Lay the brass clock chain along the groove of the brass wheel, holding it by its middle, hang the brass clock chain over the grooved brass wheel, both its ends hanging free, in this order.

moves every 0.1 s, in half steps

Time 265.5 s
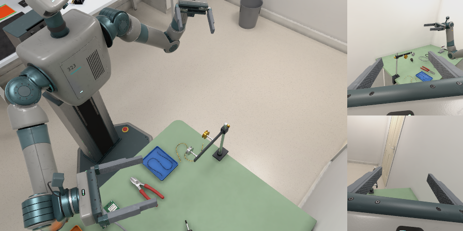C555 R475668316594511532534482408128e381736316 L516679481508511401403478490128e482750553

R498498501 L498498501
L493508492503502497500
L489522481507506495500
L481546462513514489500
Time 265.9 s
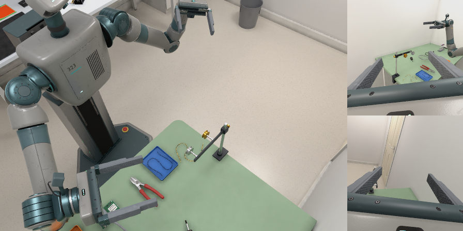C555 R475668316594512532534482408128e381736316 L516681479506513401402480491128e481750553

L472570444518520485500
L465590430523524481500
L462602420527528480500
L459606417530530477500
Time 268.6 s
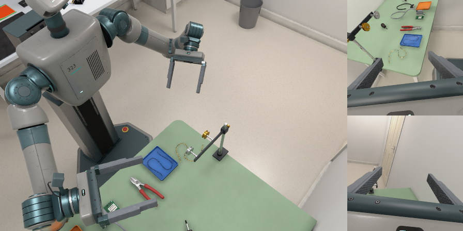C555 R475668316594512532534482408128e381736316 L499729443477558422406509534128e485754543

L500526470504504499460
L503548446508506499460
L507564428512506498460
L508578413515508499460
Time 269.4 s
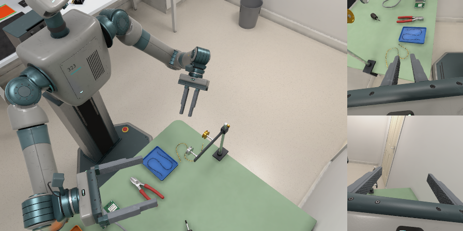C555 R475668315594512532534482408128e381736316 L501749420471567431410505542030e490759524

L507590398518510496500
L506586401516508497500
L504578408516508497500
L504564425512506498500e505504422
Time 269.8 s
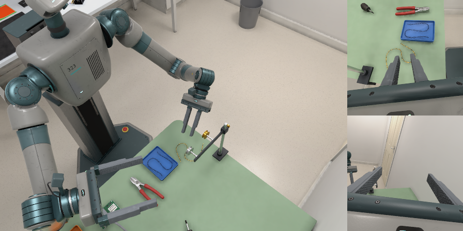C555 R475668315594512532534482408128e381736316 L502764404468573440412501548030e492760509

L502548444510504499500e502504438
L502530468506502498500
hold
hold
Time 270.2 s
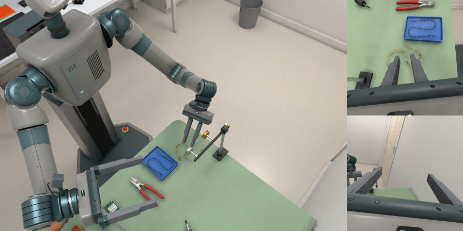C555 R475668315594511532534482408128e381736316 L503770397467576444413500550030e492761501

hold
hold
L492510490498496501494
L486522479496492501500
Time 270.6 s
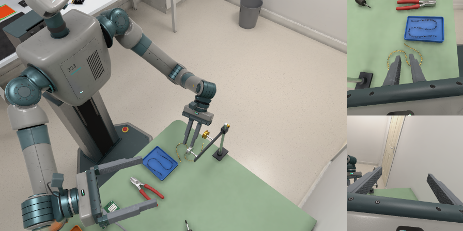C555 R475668315594512532534482408128e381736316 L502771396468576443413500549024e492761501

L482532472496490501500
L481536470496490501500
L483532476498492501500
L490528482
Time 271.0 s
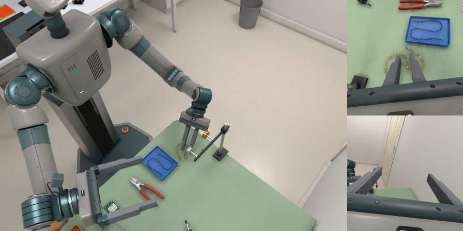C555 R475668315594511532534482408128e381736316 L499777391470575440410500544024e487764500

L494524489
L496522495
hold
hold
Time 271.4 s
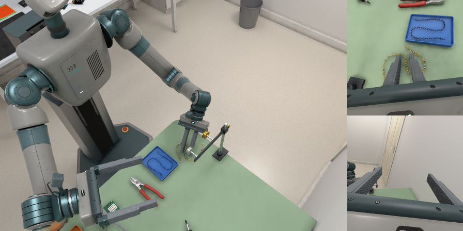C555 R475668315594511532534482408128e381736316 L499779390471574440410500544024e485765500

hold
L498504501500500500476
hold
hold
hold
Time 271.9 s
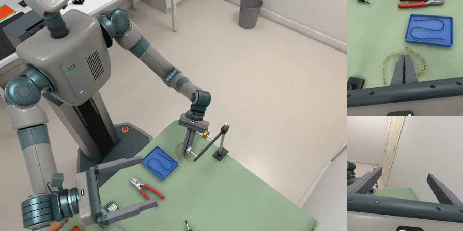C555 R474668316594511532534482408128e381736316 L499779390471574440410500544003e485765500

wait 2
L502486499500498500500
L504468499e506494487
L508436497498496501500e516488480
L508412499498496501500
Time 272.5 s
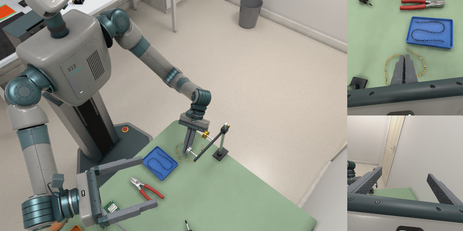C555 R475668315594512532534482408128e381736316 L500776389471574439410500543003e486765498

L509388497496494501500
L511374496496494501500
L514364497496492501500
L516360497496492501500e574436470
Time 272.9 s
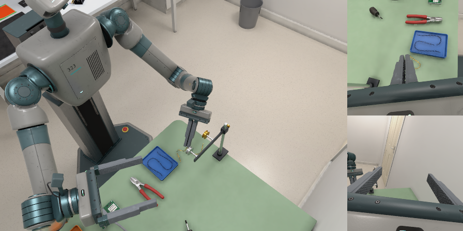C555 R475668315594511532534482408128e381736316 L502757389473573437408500539003e493759494

L514358497496492501500e580424474
L514360497496494501500e590408486
L512368498496494501500e581410485
L512378498496494501500e575410489
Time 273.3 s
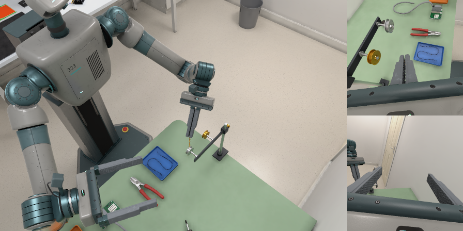C555 R475668315594511532534482408128e381736316 L504735388476572435406501535003e507746490

L510394499e564416495
L508408499499496503500e552428492
L506428500499496503500
L504444501
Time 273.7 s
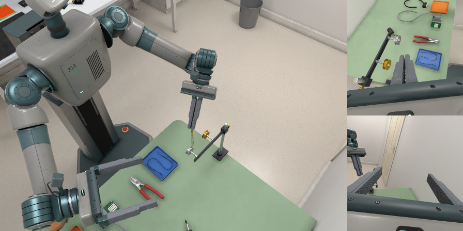C555 R475668315594511532534482408128e381736316 L506720387477571434406500533003e516734489

L503464501498498501500
hold
hold
hold
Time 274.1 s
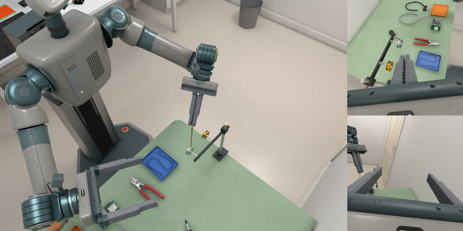C555 R475668315594511532534482408128e381736316 L506716387477571433405500532003e518731488

hold
hold
hold
hold
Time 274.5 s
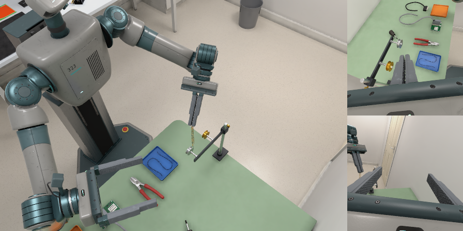C555 R475668315594511532534482408128e381736316 L506716387477571433405500532003e518731488

hold
hold
hold
hold
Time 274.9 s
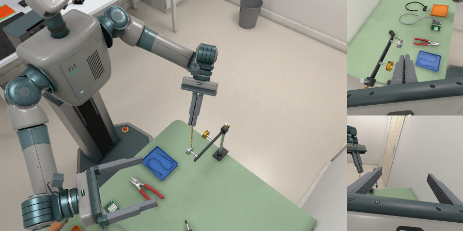C555 R475668315594511532534482408128e381736316 L506716387477571433405500532003e518731488

hold
hold
hold
hold
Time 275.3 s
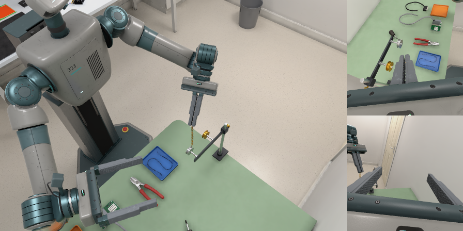C555 R475668315594511532534482408128e381736316 L506716387477571433405500532003e517731488

hold
hold
hold
hold
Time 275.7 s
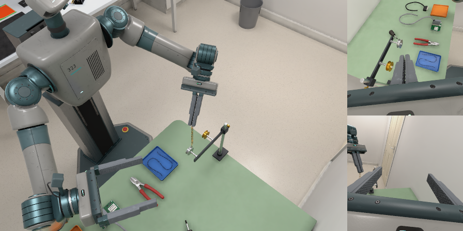C555 R475668315594511532534482408128e381736316 L506716387477571433405500532003e517731488

L511498488
L523498475
L534498465
L536498464499502498500
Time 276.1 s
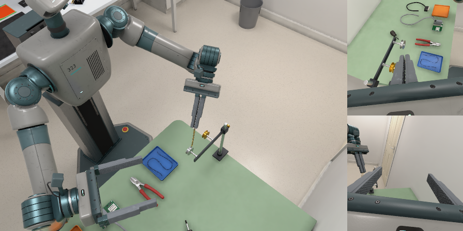C555 R475668315594511532534482408128e381736316 L509716384477571433405499532003e518730486

L533496467
L529498473
L525498481
L524496490500504500500
